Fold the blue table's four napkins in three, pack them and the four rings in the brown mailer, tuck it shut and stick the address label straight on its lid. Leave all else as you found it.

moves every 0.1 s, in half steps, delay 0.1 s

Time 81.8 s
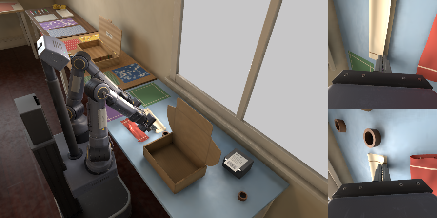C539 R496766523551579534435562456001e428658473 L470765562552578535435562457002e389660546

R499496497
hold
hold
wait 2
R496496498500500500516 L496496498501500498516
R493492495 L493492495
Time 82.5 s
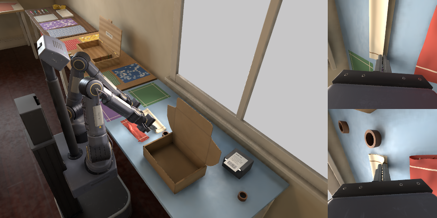C539 R496766523554577535436564458001e419660481 L470766562553577535436564457002e389659543

R490488494 L490488494
R490488492 L490486494
R490486494498500504500 L490484494498500504500
R488484493498500506500e554482418 L488484493497500507500
R489480491494500510500e570486401 L489482491493500512500
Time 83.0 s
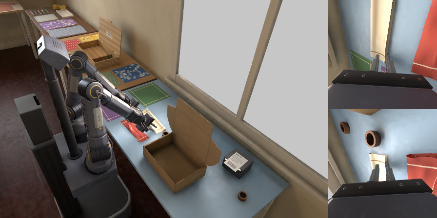C539 R493763522553577534435563457017e422658472 L468763561553577535436564457018e386658544

R487480490489500515500 L486480492489500515500
R486480492489500517500 L486480492489500517500
R486480492489500517500 L487482490489500517500
R484480491488500519500 L485482489488500519500
R487480490487500521500 L487480490487500521500
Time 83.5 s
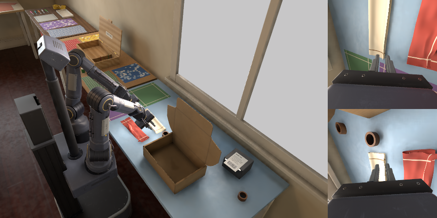C539 R491758520543586528428551453017e437656452 L465758559543586528429551452018e380658551

R485482489486500522500 L484480491486500522500
R484480491485500524500 L484480491484500523500
R484480491483500525500 L485480489483500525500
R484480491483498525500 L485480489483500525500
R484482491484498523500 L485482489485500524500
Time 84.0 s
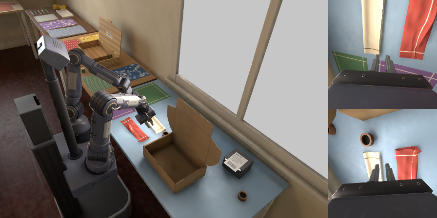C539 R487753517522596514420527447017e441657449 L461753556522596515420526447018e380660556

R485482489485500524500 L484482491486500522500
R486482492487500521500 L487484490485500520500
R490484494488500519500 L490486494488500519500
R492488494489500515500 L492488494491500516500
R493492495494500510500 L493490497494500510500
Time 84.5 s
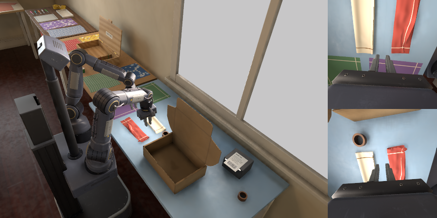C539 R484749515504600502417504445017e443658454 L458749554504600503417505445018e384661558

R494494498496500505500 L494494498496500505500
hold
hold
L498500499500500500500
B500501500
B499509500
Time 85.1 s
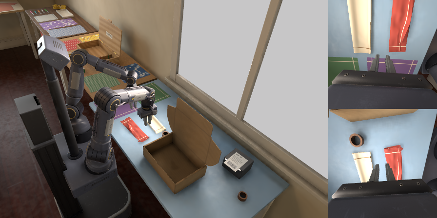C539 R483748515500600500417500444017e443658455 L457748554500600500417500445018e384661558

B497524500
B495540500
B494550500
B493551500
B494545500
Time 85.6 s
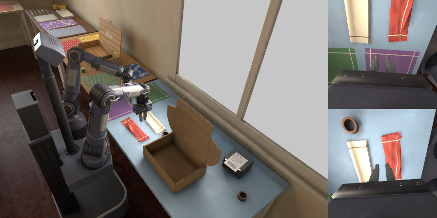C539 R471748528500600500417500444017e430658470 L445748566500600500417500445018e371661573

B496533500
B498516500
hold
hold
hold
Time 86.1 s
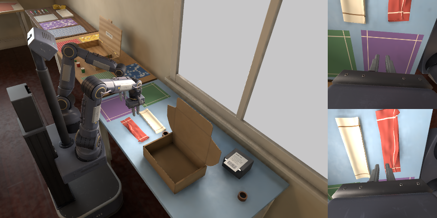C539 R463748536500600500417500444017e424658476 L438748575500600500417500445018e365661579

hold
hold
hold
hold
R489504515500500500518 L489504515500500500518
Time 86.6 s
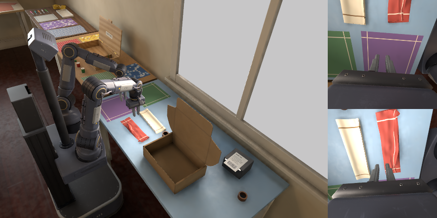C539 R464748535500600500417500444017e424658476 L438748574500600500417500445018e365661579

R477510534 L477510534
R468514551 L466514551
R464516561 L460516559500498500500
R458520569500498500500 L456520568
R455524572 L453524571
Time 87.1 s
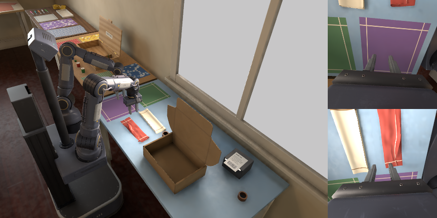C539 R457751546500600499417500444035e423658483 L431751585500600500417500444036e360661582

R455526570 L454524569
R458526565 L458524563
R465526553 L466526551
R471528542 L471528542502498501500
R479532530 L478532532
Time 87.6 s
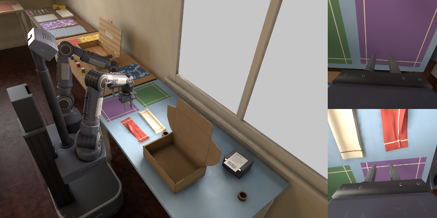C539 R447758563500600499417499444035e421661499 L421758601500600500417500444036e354662585

R484536522 L484536522
R489534515 L488534512
R492530510 L492530510500500500500
R496518505 L494518504
R498506499
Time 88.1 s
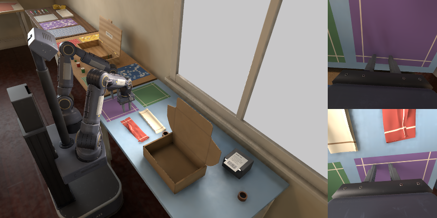C539 R444767568500600499417499444035e420664507 L417767606500600500418500443036e356663588

hold
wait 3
L501498498
R500498496
hold
hold
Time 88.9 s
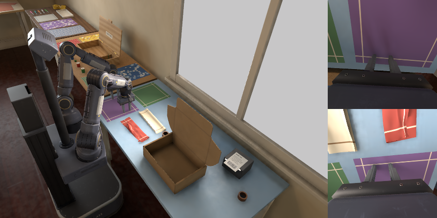C539 R444767568500600499417500444035e420664507 L417767606500600500418500443036e356663588

hold
R498502499 L499500497
R498508499 L499506497
R499510497 L501510498
R501510498 L501512498
R501510498 L499510497
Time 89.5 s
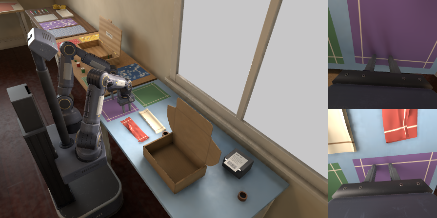C539 R443768568500600500417500444035e420665508 L417768606500600500418500443036e357663588

R501508498
R501506498500498500500 L499508497
L499506497
R499504497500500500500
L499504497
hold
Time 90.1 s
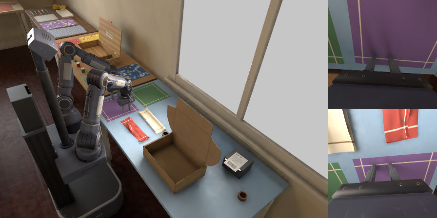C539 R443768568500600500417500443035e420665508 L417768606500600500418500443036e357663588

hold
R501504498500500500493 L499504497500500500493
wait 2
R499504497500500500504 L498504499500500500493
R499504497500500500504
R499504497500500500504 L498504499500500500493
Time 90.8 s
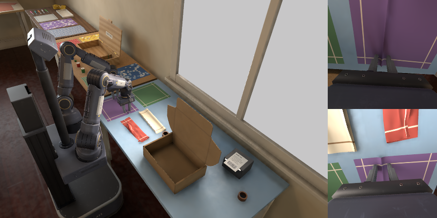C539 R444768568500600500418500443029e420665508 L417768606500600500418500443023e357663588

hold
L499504497500500500494
R499504497500500500493
L499504497500500500497
R499504497500500500493
